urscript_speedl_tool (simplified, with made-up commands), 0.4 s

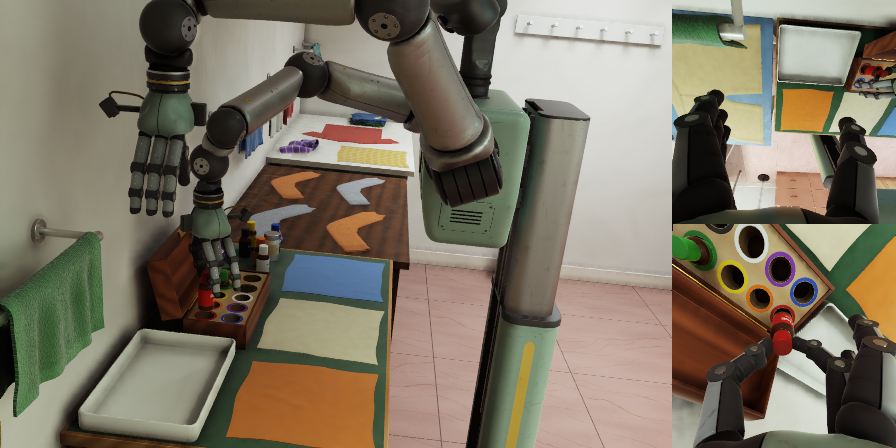R -219 585 1314, 0 100 -1, 64 -1 -77, 17, tips 0 -20 144, 23 78 145, 0 15 146, -23 78 145. L -223 310 990, 0 100 0, 9 0 100, 126, tips 0 76 145, 23 -74 147, 0 -74 147, -23 -74 147. Base. Camera 733, 3 33 94, 100 -8 0

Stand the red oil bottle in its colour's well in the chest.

right: speedl(in_tool([0.000, 0.002, 0.018, 0.00, 0.00, 0.00]), a=5)
right: rq_move(251)
right: set_thumb([0.000, 0.000, 0.000])
right: set_index([0.000, 0.000, 0.000])
right: set_middle([0.000, 0.000, 0.000])
right: set_ring([0.000, 0.000, 0.000])
left: speedl(in_tool([0.000, 0.000, 0.000, 0.00, 0.00, 0.00]), a=5)
left: rq_move(0)
left: set_thumb([0.000, 0.000, 0.000])
left: set_index([0.000, 0.000, 0.000])
left: set_middle([0.000, 0.000, 0.000])
left: set_ring([0.000, 0.000, 0.000])
set_base([0.000, 0.000, 0.000])
